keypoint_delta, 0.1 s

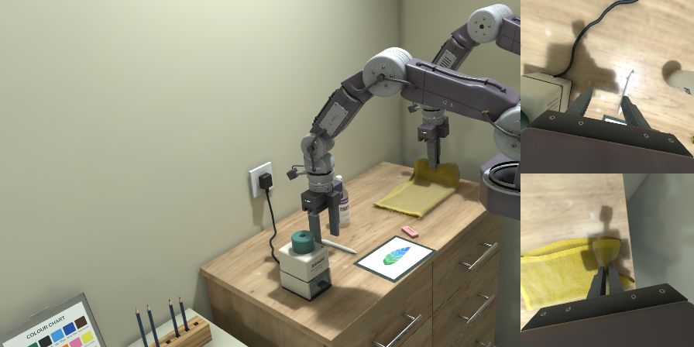R 479 688 1559, 5 100 5, 70 -7 71, 9. L 86 700 1190, 0 100 0, 70 0 72, 64. Camera 762, -5 39 92, 99 12 0

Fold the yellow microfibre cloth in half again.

R463483463523498521516494514 L500500500499501499499501499
